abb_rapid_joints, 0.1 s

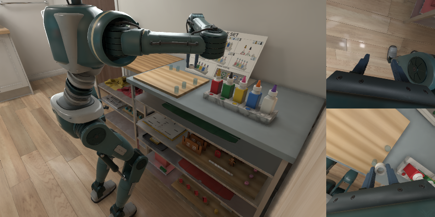R joints 90 54 -83 104 -88 97 6, 452 -250 999, -1 0 -100, 71 -71 -1, 30. L joints 26 40 -117 73 -162 28 -86, 144 290 462, -1 0 -100, -1 -100 0, 61. Torso joints 396. Base. Camera -311 -790 1309, 61 59 -53, 70 -71 1
T_ROB_R: MoveAbsJ [89.5,53.8,-82.9,104.4,-88.2,96.7,5.7], vmax, fine, tool0;
T_ROB_R: g_MoveTo 29.6;
T_ROB_L: MoveAbsJ [26.2,40.1,-116.6,73.1,-161.7,27.7,-86.5], vmax, fine, tool0;
T_ROB_L: g_MoveTo 61.4;
Set_torso [396.3];
Set_base [0.0,0.0,0.0];

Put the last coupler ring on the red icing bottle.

T_ROB_R: MoveAbsJ [90.9,58.0,-82.6,101.3,-87.5,98.1,-10.4], vmax, fine, tool0;
T_ROB_R: g_MoveTo 22.9;
T_ROB_L: MoveAbsJ [26.3,40.2,-116.6,73.4,-161.8,27.8,-86.5], vmax, fine, tool0;
Set_torso [395.2];
